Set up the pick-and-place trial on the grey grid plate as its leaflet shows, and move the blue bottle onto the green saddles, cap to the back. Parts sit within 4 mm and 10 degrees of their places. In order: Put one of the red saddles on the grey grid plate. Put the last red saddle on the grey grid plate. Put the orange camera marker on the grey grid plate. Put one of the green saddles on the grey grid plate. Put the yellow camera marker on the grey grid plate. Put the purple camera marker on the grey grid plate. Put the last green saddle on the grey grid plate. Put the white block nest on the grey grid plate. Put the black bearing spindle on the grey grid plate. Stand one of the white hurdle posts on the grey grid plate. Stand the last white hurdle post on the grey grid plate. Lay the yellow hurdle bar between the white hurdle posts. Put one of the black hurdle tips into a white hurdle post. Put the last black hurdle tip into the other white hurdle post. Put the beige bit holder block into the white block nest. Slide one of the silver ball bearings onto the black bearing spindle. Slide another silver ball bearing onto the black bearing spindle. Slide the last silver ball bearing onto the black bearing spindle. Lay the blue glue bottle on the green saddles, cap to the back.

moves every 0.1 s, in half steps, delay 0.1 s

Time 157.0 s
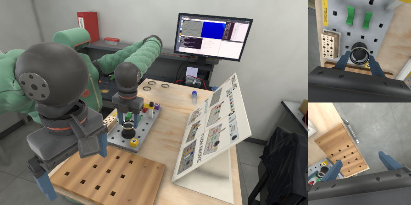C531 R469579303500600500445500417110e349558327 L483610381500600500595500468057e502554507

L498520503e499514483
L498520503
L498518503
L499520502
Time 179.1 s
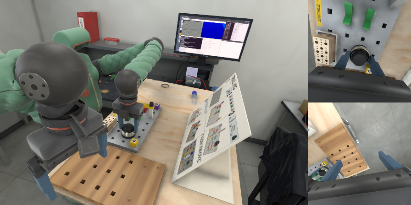C531 R469579303500600500445500417110e349558327 L483616381500600500595500467063e504558507

hold
L498492503
L498488503
L498474503
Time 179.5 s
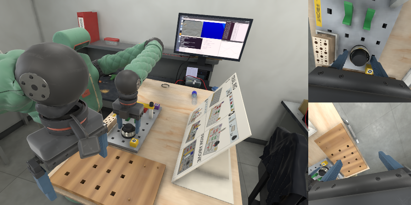C531 R469579303500600500445500417110e349558327 L483616381500600500595500467068e504557507

L500450504
L503426514
L508412529
L515418552500500500510
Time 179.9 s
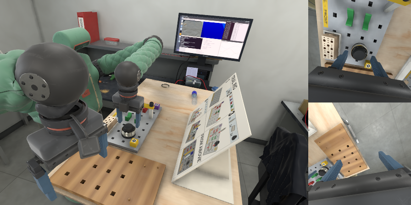C531 R469579303500600500445500417110e349558327 L484607382500600500595500467068e503554509

L526434578e511478554
L533460594e522488570
L536484603e531502581
L535504602e534512581
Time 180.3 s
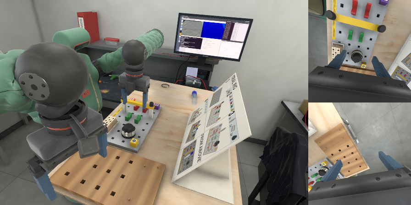C531 R469579303500600500445500417110e349558327 L489593397501600500595499467078e505547524

L535512602e533516582
L533514601e529518585
L532514603
L534514604
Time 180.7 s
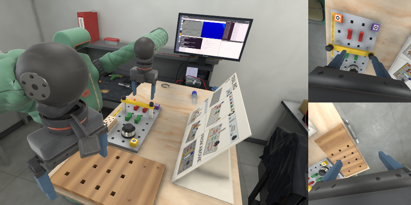C531 R469579303500600500445500417110e349558327 L498596422501600500594499467078e513550551

L535514605
L537516606e516526588
L535514605e510524589
L535514605e507526590
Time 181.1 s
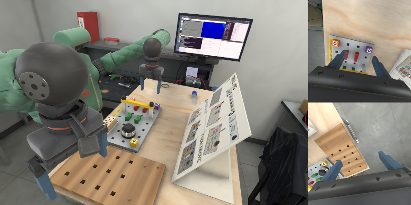C531 R469579303500600500445500417110e349559327 L505599441500600500594499467078e516553567

L533514601e505528586
L533514601e503532585
L535514605e498534589
L536514603e493534586
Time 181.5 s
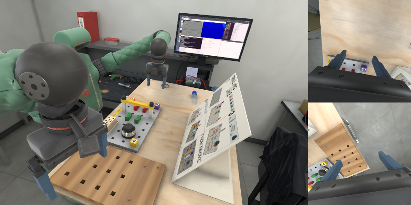C531 R469579303500600500445500417110e349559327 L514604466500600500594499467078e515560595

L535514602e492538585
L535514602e488538582
L535516605e483536584
L535518602e480538580
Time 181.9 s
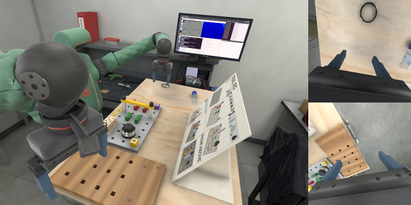C531 R469579303500600500445500417110e349559327 L521607485500600500594500467078e513566611

L531520600e478540576
L528522586e481538564
L524528570e485534550
L514526545
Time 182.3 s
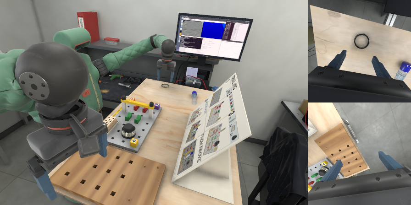C531 R469579303500600500445500417110e349559327 L529612508500600500594500467078e506575633

L506518520
L501508506
hold
hold
